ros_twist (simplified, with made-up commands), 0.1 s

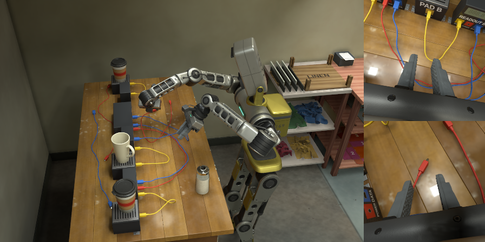R 544 -197 1161, -19 -61 -77, -95 30 0, 38. L 463 195 1287, 62 1 -78, 1 -100 0, 24. Base. Camera 697 1521 2411, -14 -78 -61, -98 18 0

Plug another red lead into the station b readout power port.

right_twist: {linear: {x: 0.002, y: -0.010, z: -0.007}, angular: {x: 0.00, y: 0.00, z: 0.00}}
right_gripper: {position: 0.038}
left_twist: {linear: {x: 0.000, y: 0.000, z: 0.000}, angular: {x: 0.00, y: 0.00, z: 0.00}}
left_gripper: {position: 0.024}
cmd_vel: {linear: {x: 0.000, y: 0.000}, angular: {z: 0.00}}
